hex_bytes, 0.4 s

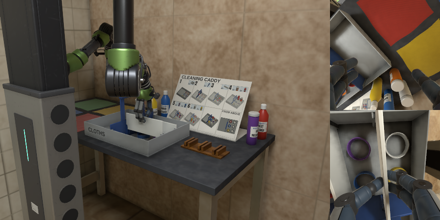R -96 373 1206, -8 99 -13, -60 -15 -79, 0, tips 0 -9 144, 12 8 146, -12 8 146. L -290 217 1503, 0 100 0, -11 0 99, 92, tips 0 55 145, 12 -54 146, -12 -54 146. Base. Camera 489, 0 26 96, 100 0 0

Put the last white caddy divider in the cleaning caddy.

80E7F086E800800800FF6800800800800800800800800800800800800800800800448800800800800800800800800800800800800
